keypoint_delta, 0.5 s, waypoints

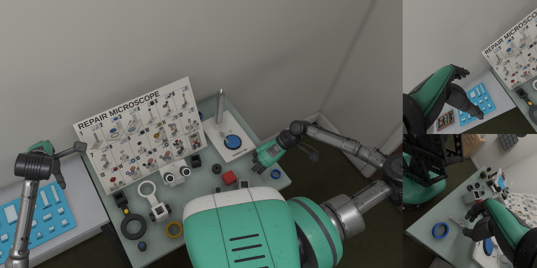R 244 1178 619, -14 97 18, -78 0 -63, 21, tips 15 29 125, 24 64 126, 6 65 125, -10 40 66, -21 39 59. L -380 888 458, 0 100 0, 48 0 -88, 96, tips 15 12 123, 21 -106 124, 4 -106 125, -13 -107 122, -28 -104 102. Base. Camera 1229, 2 84 54, 100 -2 0

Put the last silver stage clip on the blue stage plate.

R500534499500499503493498498t500500500i500499500m500500500r500500500l500500500 L500500500 B500500500
